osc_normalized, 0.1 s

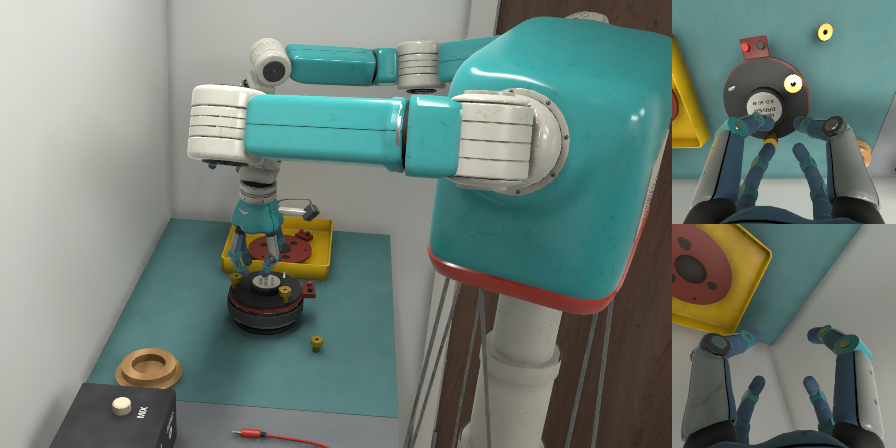R 646 -120 212, 40 11 -91, 89 18 42, 70, tips 0 -41 123, 42 0 123, 0 42 123, -41 0 123. L 448 76 123, 0 -1 -100, -93 38 0, 33, tips 0 23 123, 23 0 123, 0 -23 123, -23 0 123. Base. Camera -169 1128 801, 37 -82 -44, -90 -44 7

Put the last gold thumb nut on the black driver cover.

[0.000, 0.000, 0.000, 0.000, 0.000, 0.000, -0.11, 0.000, 0.000, 0.000, 0.000, 0.000, 0.000, 0.000, 0.000, 0.000, 0.000, 0.000, 0.000, -0.132, 0.013, -0.020, 0.009, 0.005, 0.274, 0.42, 0.000, 0.000, 0.000, 0.000, 0.000, 0.000, 0.000, 0.000, 0.000, 0.000, 0.000, 0.000, 0.000, 0.000, 0.000]
